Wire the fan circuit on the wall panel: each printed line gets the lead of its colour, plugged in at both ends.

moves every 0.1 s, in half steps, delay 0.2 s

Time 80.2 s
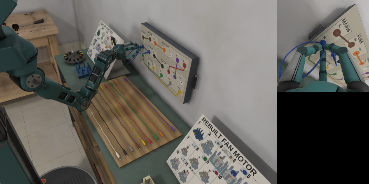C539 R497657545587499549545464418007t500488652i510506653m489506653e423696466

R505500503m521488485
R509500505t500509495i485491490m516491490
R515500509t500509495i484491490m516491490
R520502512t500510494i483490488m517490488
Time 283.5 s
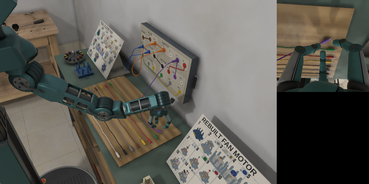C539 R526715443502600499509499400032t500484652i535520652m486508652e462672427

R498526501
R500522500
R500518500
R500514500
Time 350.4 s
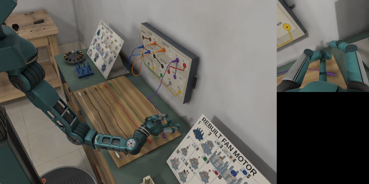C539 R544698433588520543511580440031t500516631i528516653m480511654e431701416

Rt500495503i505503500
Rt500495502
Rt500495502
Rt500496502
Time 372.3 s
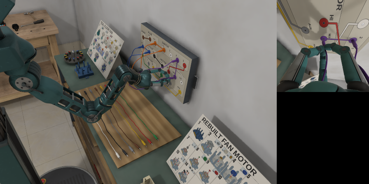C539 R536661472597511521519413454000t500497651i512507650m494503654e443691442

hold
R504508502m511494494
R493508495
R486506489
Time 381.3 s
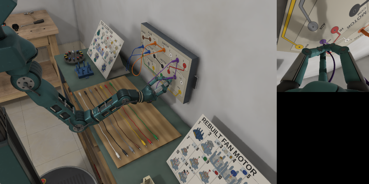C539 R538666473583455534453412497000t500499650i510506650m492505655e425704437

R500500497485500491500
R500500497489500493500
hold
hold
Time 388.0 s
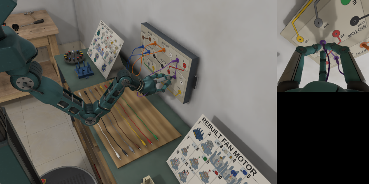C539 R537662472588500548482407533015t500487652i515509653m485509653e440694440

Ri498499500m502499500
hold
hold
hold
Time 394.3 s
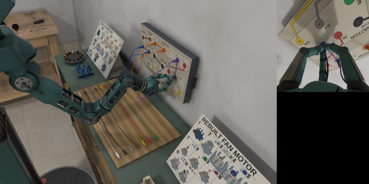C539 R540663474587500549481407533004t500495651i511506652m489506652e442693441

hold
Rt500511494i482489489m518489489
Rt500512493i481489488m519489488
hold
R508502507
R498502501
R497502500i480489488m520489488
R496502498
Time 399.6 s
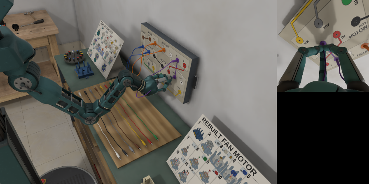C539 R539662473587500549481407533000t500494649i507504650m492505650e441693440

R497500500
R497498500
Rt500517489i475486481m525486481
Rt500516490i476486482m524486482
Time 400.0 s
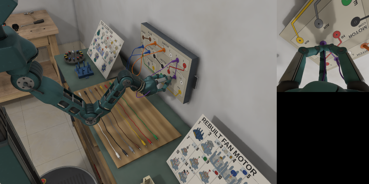C539 R538662473587500549481407533000t500494650i507504651m491505651e441694440

Rt500515491i477487483m523487483
Rm523487484
Ri478487484m522487484
Rt500498498i495497495m505497495
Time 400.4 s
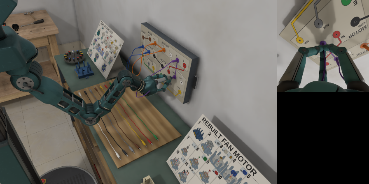C539 R538662473587500549481407533000t500494650i507504651m491505651e441694440

Rt500491498i507504499m493504499
Rt500483504
Rt500476507i507504499m493504499
R499500498t500476506i509505501m493504501
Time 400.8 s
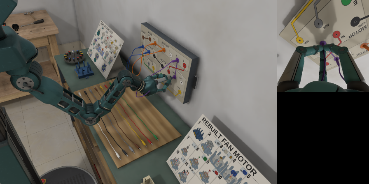C539 R538662473587500549481407533007t500488648i510506650m489506650e441694440

Rt500475504i505503502m497502502
Rt500474501i502501502
Rt500474500i499500502
Rt500477498m501499501
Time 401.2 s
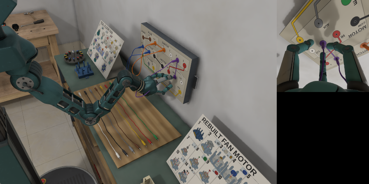C539 R538662473587500549481407533040t500457657i518511651m482511651e441694440

Rt500483498
Rt500488498
Rt500491499
Rt500493499
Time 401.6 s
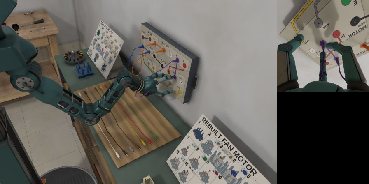C539 R538662473587500549481407533057t500430655i517510652m483510652e441694440

R499500498t500493499
R489498493t500493499
R480494485t500493499
R480488475t500493498
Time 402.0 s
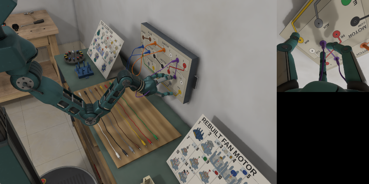C539 R538662473587500549481407533063t500420654i517510652m483510652e441694440

R485480469
R495476465t500497499
R505474465
R512476464
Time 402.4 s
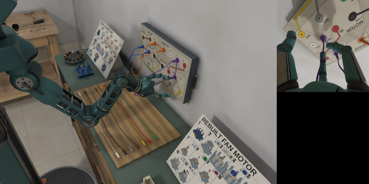C539 R534659467587500549481407533068t500412652i517510652m483510652e440695438

R515480465
R516484466
R513488471
R508492481
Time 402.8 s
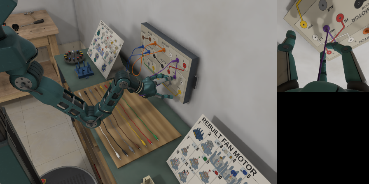C539 R537655460587500549481407533069t500411652i517510652m483510652e444692434

hold
hold
hold
hold
Rt500506500
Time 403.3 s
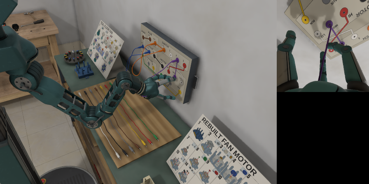C539 R538653457587500549481407533069t500411652i517510652m483510652e446691432

Rt500522506
Rt500530507
Rt500530505
Rt500531501
Rt500530498
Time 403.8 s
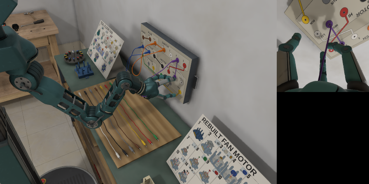C539 R538653457587500549481407533056t500431657i517510652m483510652e446691432

Rt500529495
Rt500520494
Rt500511496
hold
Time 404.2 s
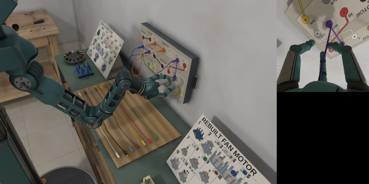C539 R538653457587500549481407533030t500469656i517510652m483510652e446691432

hold
R492506509501500502500
R488516523503500503500
R484526541503500503500
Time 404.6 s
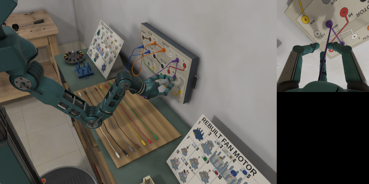C539 R538653457587500549481407533023t500480653i517510652m483510652e446691432

R483530552505500503500
R487526547515500509500
R489520534525500515500
R495512517531500519500
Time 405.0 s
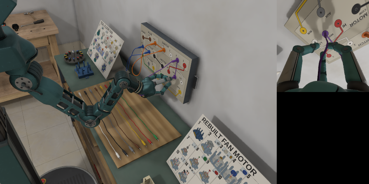C539 R535659466587500548484406529023t500480653i517510652m483510652e442693436

R498506507534500519500
R500500503534498519500
R498500501534498519500
R500502500532500520500
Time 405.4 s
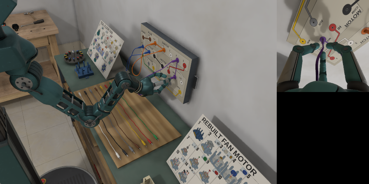C539 R534661469588500548496400507023t500480653i517510652m483510652e441694436

R501502502532500520500
R501500502534500519500
R500500503535500521500
R500502503535500521500
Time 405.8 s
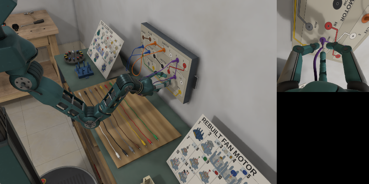C539 R534661470588500548510402482023t500480653i517510652m483510652e442693434

R500500500534500519500
R500500500534498519500
R500500500534498519500
R502500499534500519500
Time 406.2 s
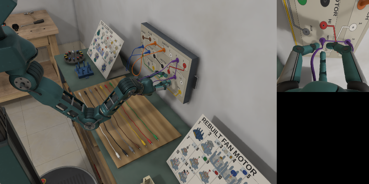C539 R534661470588500548523412458023t500480653i517510652m483510652e443694432

R500500500534500519500
R500498500534500519500
R502498499534500519500
R502498499532500520500
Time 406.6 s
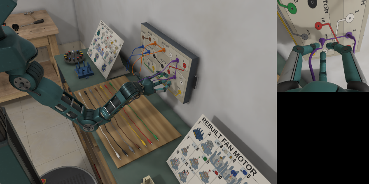C539 R534661470587500548534429438023t500480653i517510652m483510652e442694430

R502500499532500520500
R500498497534500519500
R499500498535500521500
R500500500534500519500
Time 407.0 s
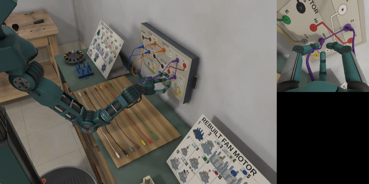C539 R535661470588501548543452423023t500480653i517510652m483510652e441694428

R502498499532500518500
R502498499528500516500
R500500500520500512500
R500500500512500506500
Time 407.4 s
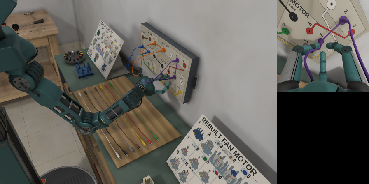C539 R535661469588500548547478415023t500480653i517510652m483510652e440696427

hold
hold
hold
hold
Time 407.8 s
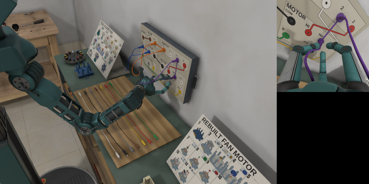C539 R535661469588500548548486413023t500480653i517510652m483510652e439696427

R497490493501500502500
R497480484503500503500
R498470476
R502466470503500500500
R503466469
R506468469499500498500
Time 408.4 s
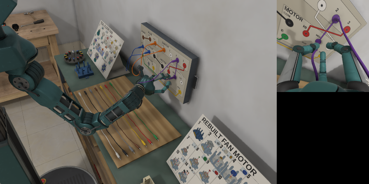C539 R534657467588501548548488413023t500480653i517510652m483510652e440695425

R506470472496500498500
R507476477496500498500
R504486486
hold
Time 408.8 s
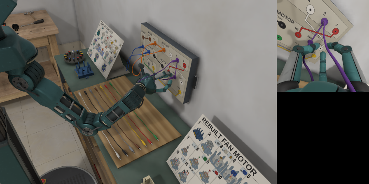C539 R535650460588500548548487413023t500480653i517510652m483510652e444692422

hold
hold
hold
R503500497493500495500
R505500496485500491500
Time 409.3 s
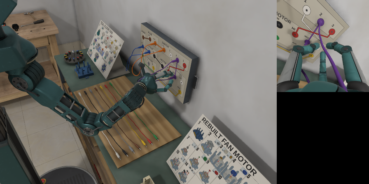C539 R536649458587500548548486413023t500480653i517510652m483510652e446691421

R509498495477500488500
R512498493471500483500
R514498491466500481500
R514498491466500481500
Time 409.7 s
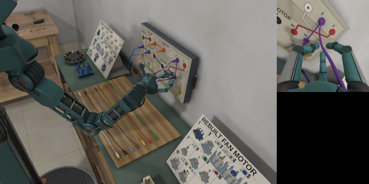C539 R537648458587500548547476415023t500480653i517510652m483510652e447689421

R512498493468500482500
R511500494468500482500
R508498494468500480500
R506498495468500480500
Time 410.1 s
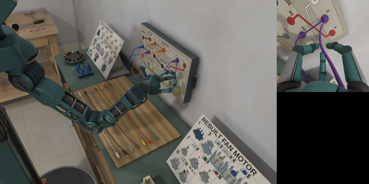C539 R540648456587500549542450424023t500480653i517510652m483510652e450686420

R506498495466500481500
R506496495468500482500
R505496496468500482500
R505498496466500481500
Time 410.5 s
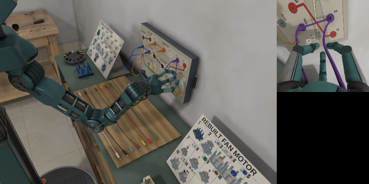C539 R541648455587500549534428439023t500480653i517510652m483510652e452684421

R505496496466500481500
R505498496468500482500
R505498496475500485500
R503498497480500488500
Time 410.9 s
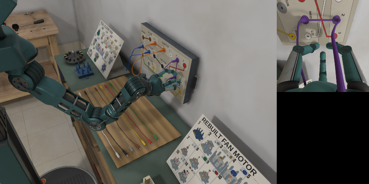C539 R542647454587500549523412459023t500480653i517510652m483510652e454682422

R502498499
R502500499496502498500
R500500497
hold
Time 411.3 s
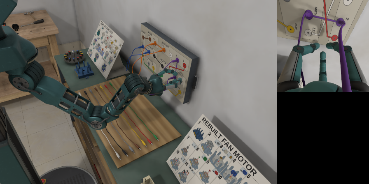C539 R543647454587500549515405473023t500480653i517510652m483510652e454682423

hold
hold
R502498496503504497500
R507494492508510494500
R508490488514516491500
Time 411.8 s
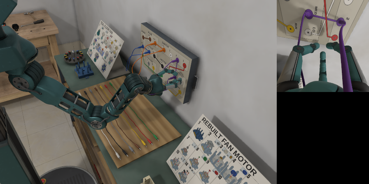C539 R543647453588500548515405472023t500480653i517510652m483510652e454682423

R510488487517520489500
R511488486518522488500
R513488484519524485500
R510488484519526485500
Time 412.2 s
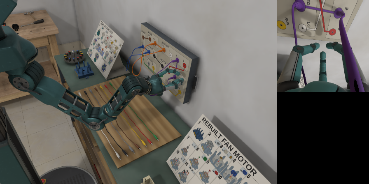C539 R545645451593489536504408462023t500480653i517510652m483510652e451685425

R507488484520524486500
R506486482520524486500
R504486479520524486500
R501486479520524486500
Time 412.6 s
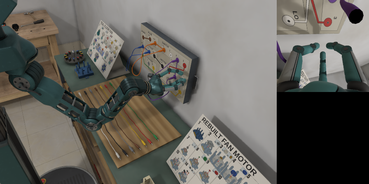C539 R548642446595476517487414450023t500480653i517510652m483510652e447690427

R502488480518524488500
R502488483514520489500
R501492489511514491500
R501496494506508495500
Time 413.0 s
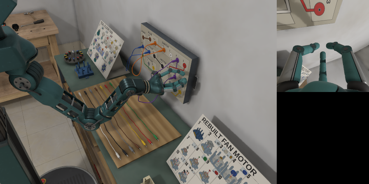C539 R548638442594465496470424443023t500480653i517510652m483510652e444693430

hold
hold
hold
hold
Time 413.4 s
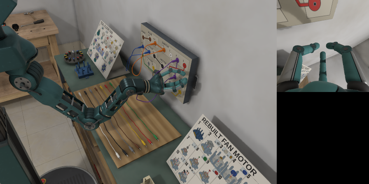C539 R548638440592463491464427442023t500480653i517510652m483510652e443694432

hold
hold
hold
hold
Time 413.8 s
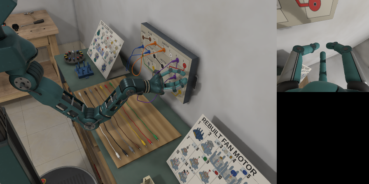C539 R548638440592463491464427442023t500480653i517510652m483510652e442694432

hold
hold
R502506496495504504500
R504514492488510507500
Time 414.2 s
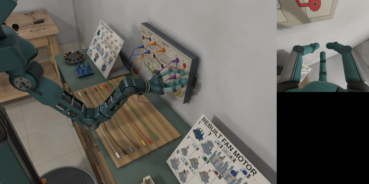C539 R548638440592463491464427442023t500480653i517510652m483510652e443694432

R506522488480516511500
R509528485474518513500
R510530484473520514500
R510530484473520514500
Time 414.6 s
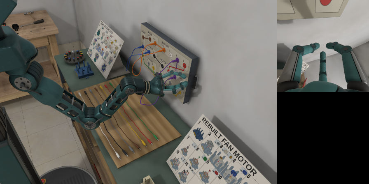C539 R549641438593467487465419453023t500480653i517510652m483510652e443693433

R512530480474518516500
R514530473474516516500
R518530462475514517500
R520528458478512518500
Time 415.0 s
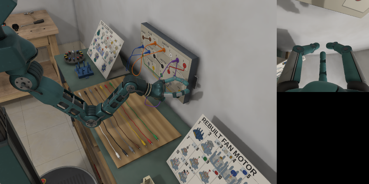C539 R551648434595474480470408474023t500480653i517510652m483510652e444692435

R520524455480512516500
R520524458479510515500
R518520462482508512500
R513518471486506511500
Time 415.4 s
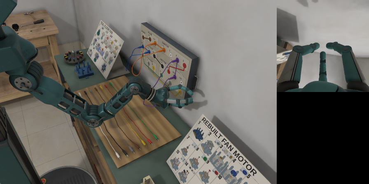C539 R555654425595482475479402492023t500480653i517510652m483510652e446690433

R507510484
hold
hold
hold
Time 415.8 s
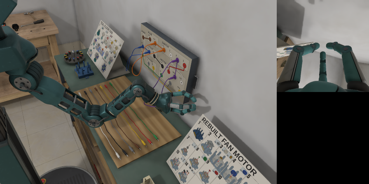C539 R558657420595486473486401500023t500480653i517510652m483510652e448688432

hold
hold
hold
hold
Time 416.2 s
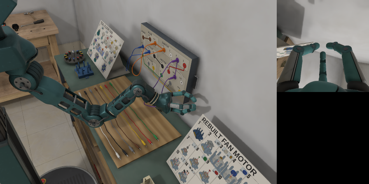C539 R558657420595486473486401500023t500480653i517510652m483510652e448688432

R497500503506504501500
R491502505514506499500
R486504509524508498500
R484506513530510499500
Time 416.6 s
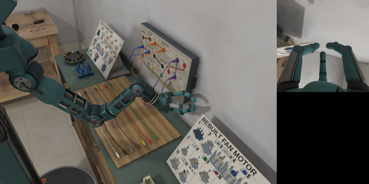C539 R557657420595487471486401498023t500480653i517510652m483510652e448688432

R484504513533512499500
R483504511534512498500
R482504512534512498500
R482506512534512498500
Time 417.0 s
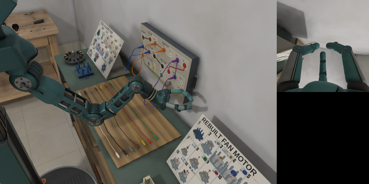C539 R554658422592493462483404477023t500480653i517510652m483510652e448688434

R482506512534512498500
R482506512534512498500
R482506512534512498500
R483508511534512498500
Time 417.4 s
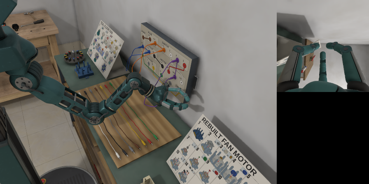C539 R550659424588501453478413456023t500480653i517510652m483510652e448689436

R484514513534514498500
R484522513533516496500
R485540517532518495500
R487560519530520496500
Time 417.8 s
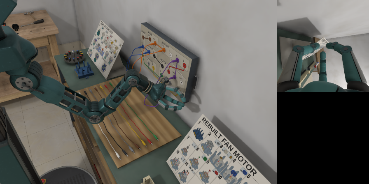C539 R546662427583512446471427438023t500480653i517510652m483510652e447689438

R488572520529522495500
R489574522526522494500
R492576519523518497500
R497576518517514499500
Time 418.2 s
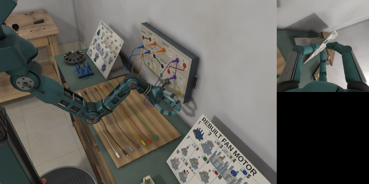C539 R543675431575521438457444429023t500480653i517510652m483510652e443692441

R501578514511510501500
R506578513508508504500
R509578511505506503500
R509578511504504505500
